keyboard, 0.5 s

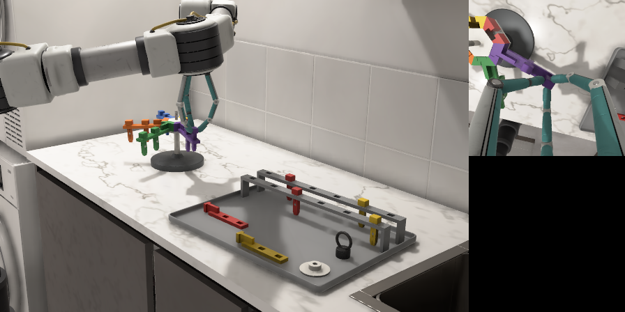R -103 450 1614, -3 100 0, 43 2 -90, 13, tips 0 -11 198, 13 7 199, -11 7 199. Base. Camera 588, 0 31 95, 100 0 0

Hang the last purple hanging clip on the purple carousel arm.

> f7 z2 thumb 0 -9 3 index 16 8 6 middle -16 7 5
